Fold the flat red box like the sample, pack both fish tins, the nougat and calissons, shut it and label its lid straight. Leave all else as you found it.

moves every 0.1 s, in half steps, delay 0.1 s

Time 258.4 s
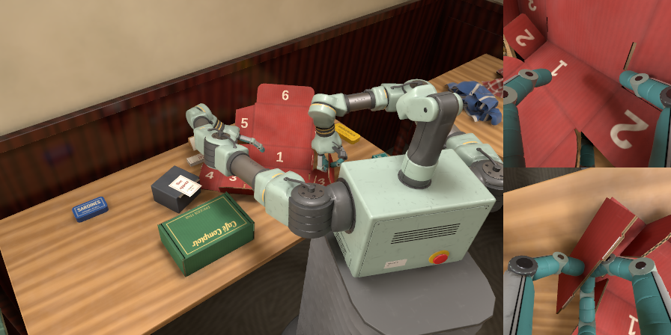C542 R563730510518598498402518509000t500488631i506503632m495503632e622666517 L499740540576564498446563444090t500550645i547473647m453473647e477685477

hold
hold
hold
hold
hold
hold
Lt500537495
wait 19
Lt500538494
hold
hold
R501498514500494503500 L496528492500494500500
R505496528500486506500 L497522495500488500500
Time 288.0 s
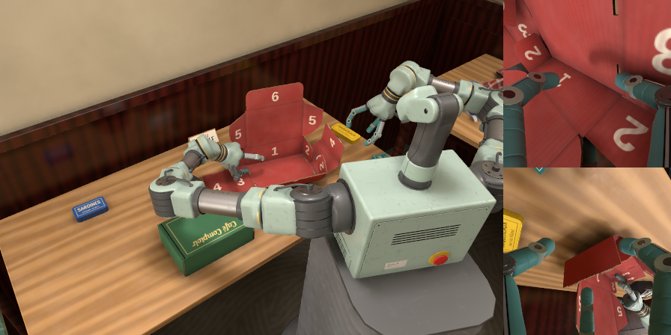C542 R595713536459591498434469432085t500449646i544525647m456525647e682670508 L498739530564559548458580458073t500545646i539477647m461484645e448688435

R505564475489490501500 Lm510495502
R496560489 Lm513493503
R495540496 Lm513493503
R496520499 Lm514493502
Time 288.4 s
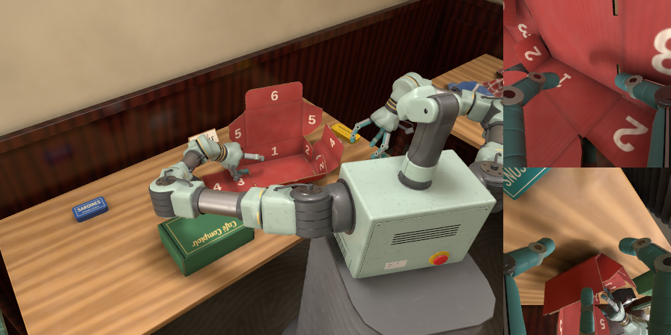C542 R598723529459590486440462429085t500449646i544525647m456525647e684676506 L498739530564559548458580458072t500545646i539477647m464481647e448688435

Lm513498500
Lm509504497
Lm498507498
hold
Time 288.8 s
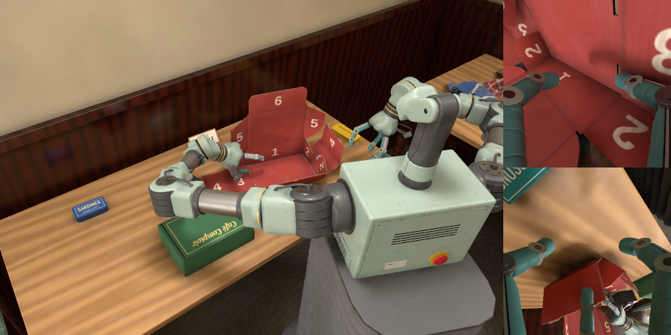C542 R597726529459590486440462429085t500449646i544525647m456525647e684677506 L498739530564559548458580457068t500545646i539477647m474476649e448688435

R502486501
R506464502 Lm493503498
R505438507503502500500 Lm491503497
R498418512506504500500 Lm491503497
